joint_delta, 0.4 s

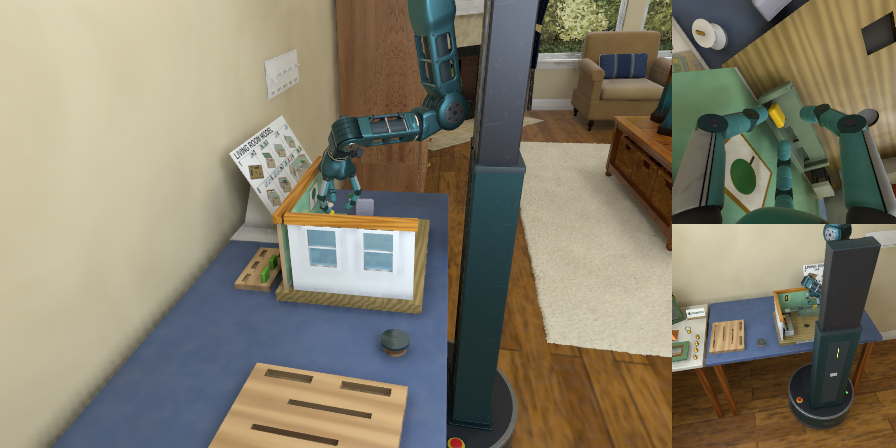R joints -34 -21 113 -49 -93 -90, 279 10 119, 8 -12 -99, -52 84 -15, 47, tips 0 -31 153, 26 15 152, -30 18 153. Torso joints 838. Base. Camera -2 1139 631, 22 -87 -44, -97 -22 -5

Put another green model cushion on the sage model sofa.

R498498508500494496498t500500500i500499499m503498500 B500500500
